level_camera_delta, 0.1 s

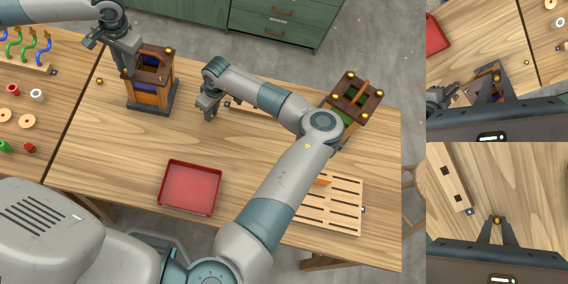R 71 1039 558, 0 100 0, -64 0 -77, 24. L -197 844 598, 0 100 0, -88 0 47, 24. Base. Camera 1053, 7 91 40, 100 -8 0

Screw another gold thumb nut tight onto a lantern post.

R500500500500500500476 L501500500500454500510 B500500500
